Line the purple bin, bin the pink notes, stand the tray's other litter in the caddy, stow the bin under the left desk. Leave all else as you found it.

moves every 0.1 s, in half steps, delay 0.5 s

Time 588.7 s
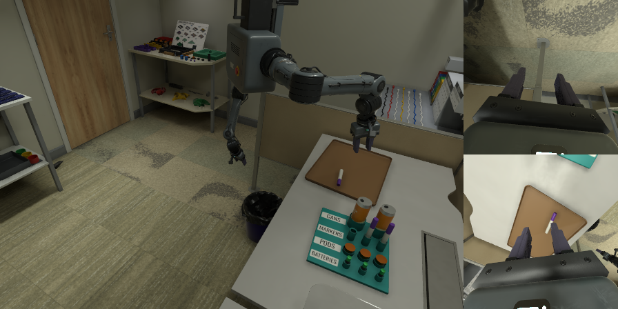C534 R643652498521597512402521500041e564574457 L529787657532587539422500563060e519665682

R507602534522522507500
R505606526520520508500
R505602524520520506500
R502580514514514502500
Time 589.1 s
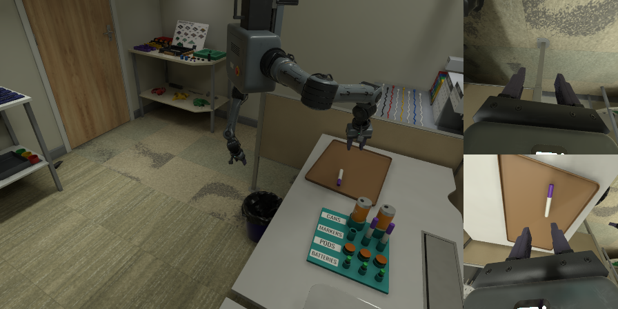C534 R645666517518594528403512521041e574579458 L529787657532587539422500563060e519665682

R502554504506508500500
R502530498
R500514498500500500500
hold
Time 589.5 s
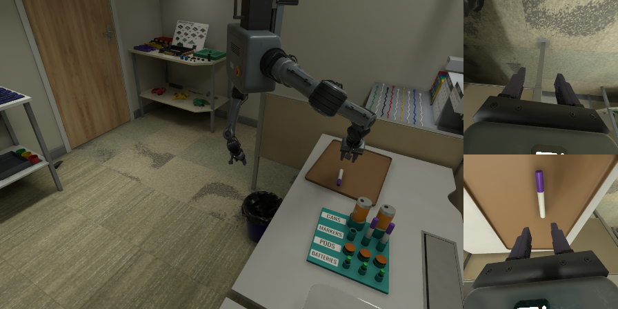C534 R646686523517591538407503536041e581583460 L529787657532587539422500563060e519665682

hold
hold
hold
R498534498500502500500
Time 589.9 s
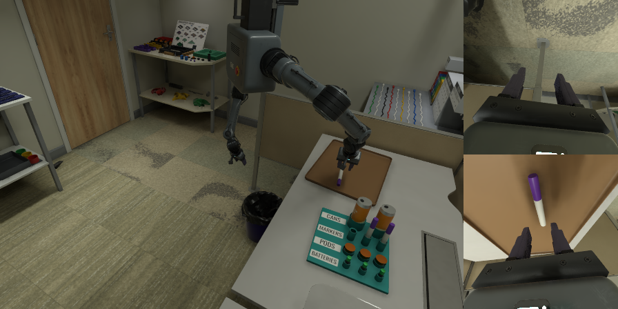C534 R647696524519589542409500541041e585587462 L529787657532587539422500563060e519665682

R496564496
R494566498
R498550498
R500534498
R500520500
R500508500
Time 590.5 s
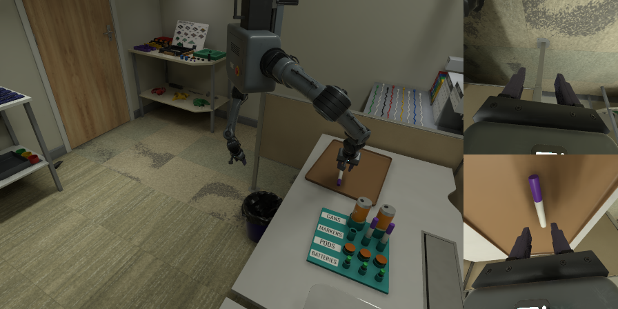C534 R646701524519589541409500541041e588590463 L529788656532587539422500563060e519666682

hold
hold
R500500500500502500493
hold
